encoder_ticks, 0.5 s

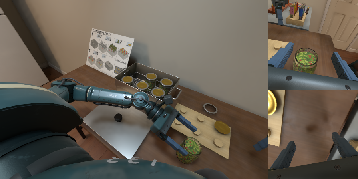R joints 81 51 -90 88 -94 82 9, 506 -292 79, -1 2 -100, 46 -89 -2, 83. L joints 46 49 -73 118 -59 31 -69, 336 -17 136, -7 -96 -26, -100 8 -1, 87. Torso joints 407. Base. Head 33 43. Camera 98 46 521, 61 40 -68, 55 -83 0
2967,2631,1020,3044,975,2979,2155,83,2573,2600,1216,3388,1377,2403,1264,87,407,0,0,2048,2428,2537

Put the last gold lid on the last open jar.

2967,2631,1020,3044,974,2978,2155,83,2573,2599,1216,3387,1377,2403,1265,87,407,-9,-27,2212,2426,2537
